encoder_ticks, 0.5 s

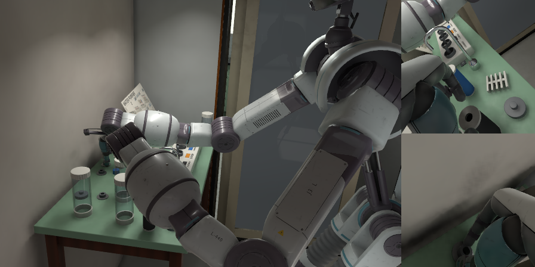R joints 67 6 -25 59 -16 -90 74, 921 -225 22, 1 -2 -100, 50 -87 3, 7, tips 22 38 153, 24 77 155, 9 54 86. L joints 52 41 -31 108 82 -86 -48, 601 158 114, 0 0 -100, 1 100 0, 30, tips 24 -23 135, 24 -93 137, 9 -54 93. Torso joints 497. Base. Camera 315 1028 663, 15 -93 -34, -98 -18 6
2805,2121,1769,2719,1871,1021,2890,7,22,38,153,24,77,155,9,54,86,2642,2516,1690,3282,2976,1071,1503,30,24,-23,135,24,-93,137,9,-54,93,497,0,0,2048

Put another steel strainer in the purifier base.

2822,2149,1774,2841,1906,932,2803,0,23,51,150,26,64,151,9,54,80,2641,2516,1689,3281,2975,1072,1502,31,23,-22,135,24,-94,137,9,-54,92,498,0,0,2048
